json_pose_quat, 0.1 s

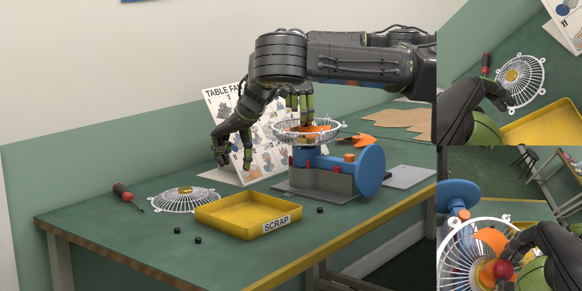R 515 3 192, -1 0 -100, -67 74 1, 22, tips 15 28 124, 24 65 125, 6 64 125, -10 42 56, -22 42 51. L 529 274 135, 0 -1 -100, -100 -1 0, 54, tips 15 -12 124, 24 -81 125, 6 -81 125, -10 -41 66, -21 -39 59. Base. Camera -455 1348 557, 67 -70 -25, -73 -68 -5
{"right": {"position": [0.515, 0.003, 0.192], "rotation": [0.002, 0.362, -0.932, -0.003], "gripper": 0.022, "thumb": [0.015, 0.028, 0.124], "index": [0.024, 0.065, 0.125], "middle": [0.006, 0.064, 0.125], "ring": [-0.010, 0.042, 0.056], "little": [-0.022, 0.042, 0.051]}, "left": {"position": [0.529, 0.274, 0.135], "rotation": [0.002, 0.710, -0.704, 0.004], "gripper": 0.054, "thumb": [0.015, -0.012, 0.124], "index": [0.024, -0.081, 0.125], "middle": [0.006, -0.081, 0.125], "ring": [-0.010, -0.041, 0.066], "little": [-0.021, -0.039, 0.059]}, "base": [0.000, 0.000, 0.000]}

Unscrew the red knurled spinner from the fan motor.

{"right": {"position": [0.515, 0.004, 0.192], "rotation": [-0.001, 0.465, -0.885, 0.000], "gripper": 0.007, "thumb": [0.015, 0.042, 0.120], "index": [0.023, 0.057, 0.122], "middle": [0.006, 0.056, 0.123]}, "left": {"index": [0.024, -0.082, 0.125], "ring": [-0.010, -0.041, 0.065]}}
